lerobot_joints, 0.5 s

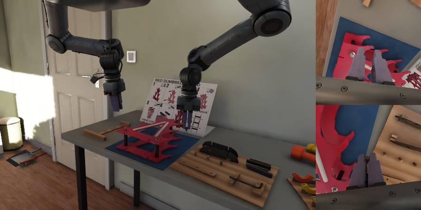R joints 59 33 -105 99 -61 -30 -53, 337 -147 118, 0 0 -100, 42 -91 0, 8. L joints 27 43 -78 125 -76 -62 79, 224 142 170, 16 -5 -99, 96 23 14, 17. Torso joints 652. Base. Camera -415 -477 400, 82 52 -24, 54 -84 4
{"right_j1.pos": 59.0, "right_j2.pos": 32.6, "right_j3.pos": -105.3, "right_j4.pos": 99.0, "right_j5.pos": -60.9, "right_j6.pos": -30.4, "right_j7.pos": -53.1, "right_grip.pos": 8, "left_j1.pos": 27.3, "left_j2.pos": 42.8, "left_j3.pos": -77.5, "left_j4.pos": 124.6, "left_j5.pos": -76.2, "left_j6.pos": -62.3, "left_j7.pos": 78.9, "left_grip.pos": 19, "t1.pos": 651.6, "forward.pos": 0.0, "left.pos": 0.0, "turn_left.pos": 0.0}

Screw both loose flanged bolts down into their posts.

{"right_j1.pos": 61.8, "right_j2.pos": 13.6, "right_j3.pos": -103.4, "right_j4.pos": 76.2, "right_j5.pos": -63.8, "right_j6.pos": -21.8, "right_j7.pos": -61.0, "right_grip.pos": 0, "left_j1.pos": 41.0, "left_j2.pos": 29.2, "left_j3.pos": -93.1, "left_j4.pos": 114.3, "left_j5.pos": -80.0, "left_j6.pos": -51.7, "left_j7.pos": 140.8, "left_grip.pos": 19, "t1.pos": 651.4, "forward.pos": 0.0, "left.pos": 0.0, "turn_left.pos": 0.0}
